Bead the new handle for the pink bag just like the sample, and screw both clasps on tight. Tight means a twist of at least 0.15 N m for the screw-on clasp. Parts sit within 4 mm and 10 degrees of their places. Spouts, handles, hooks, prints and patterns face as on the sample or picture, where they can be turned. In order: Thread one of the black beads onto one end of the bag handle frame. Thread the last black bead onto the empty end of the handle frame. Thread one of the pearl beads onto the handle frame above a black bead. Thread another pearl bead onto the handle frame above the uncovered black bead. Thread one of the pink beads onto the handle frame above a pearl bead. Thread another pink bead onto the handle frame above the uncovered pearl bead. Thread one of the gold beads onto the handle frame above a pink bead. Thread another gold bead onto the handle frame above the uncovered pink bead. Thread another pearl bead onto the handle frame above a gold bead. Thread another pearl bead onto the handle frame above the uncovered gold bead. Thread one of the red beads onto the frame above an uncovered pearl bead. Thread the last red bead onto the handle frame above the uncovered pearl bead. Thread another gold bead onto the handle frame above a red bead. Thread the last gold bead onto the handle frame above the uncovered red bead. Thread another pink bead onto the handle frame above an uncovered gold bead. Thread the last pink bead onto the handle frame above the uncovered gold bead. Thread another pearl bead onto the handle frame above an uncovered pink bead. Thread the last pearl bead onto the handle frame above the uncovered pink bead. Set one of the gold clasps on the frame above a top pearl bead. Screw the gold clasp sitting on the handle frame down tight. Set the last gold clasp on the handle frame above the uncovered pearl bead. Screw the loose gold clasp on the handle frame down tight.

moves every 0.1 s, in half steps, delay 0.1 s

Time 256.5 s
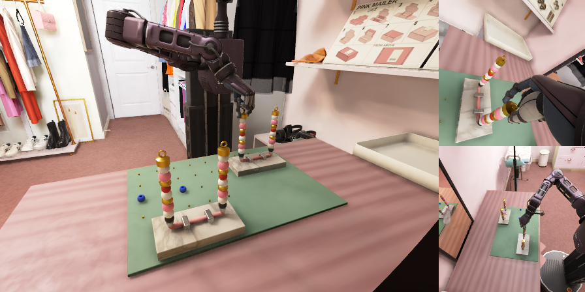C524 R519544406500600500596500471001t500531605i524551605m506538563r492534555l482533549e432487421

Rt510506499i496496498
Rt510507498i495496498
Rt510508497i494495498
Rt510508497i494494498
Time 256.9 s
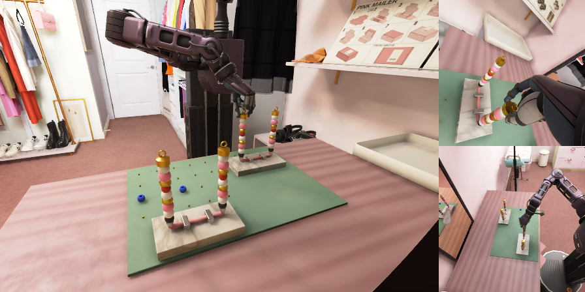C524 R519544406500600500596500471006t505528605i521554605m506538563r492534555l482533549e432487421

Rt510509497i495493498
Ri496492498
Rt507511497
Rt502498500i497503500
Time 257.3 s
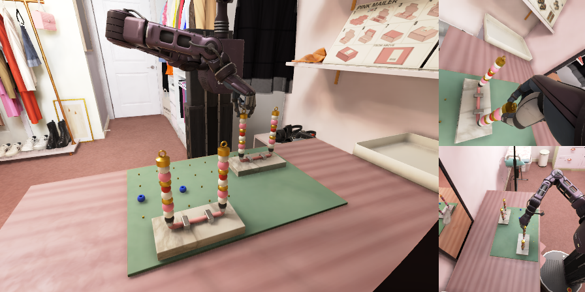C524 R519544406500600500596500471009t513526605i513557605m506538563r492534555l482533549e432487421

Rt501495500i498505500
Rt499495500i500505500
R501500503t494498500i506503500
Rt488502500i512498500
